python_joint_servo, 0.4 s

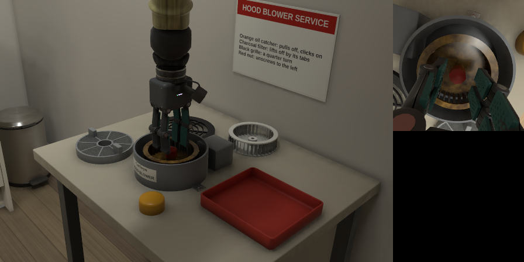R joints 114 5 10 99 144 18 139, 716 -173 84, 0 0 -100, -97 26 0, 44. Torso joints 797. Camera 3 -684 532, 76 47 -44, 54 -84 2
arm.servo_j([1.986, 0.079, 0.168, 1.734, 2.521, 0.319, 2.424])
arm.gripper.move(0.044)
torso.move(0.797)

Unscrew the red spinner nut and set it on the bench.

arm.servo_j([1.949, 0.065, 0.157, 1.712, 2.515, 0.293, 2.434])
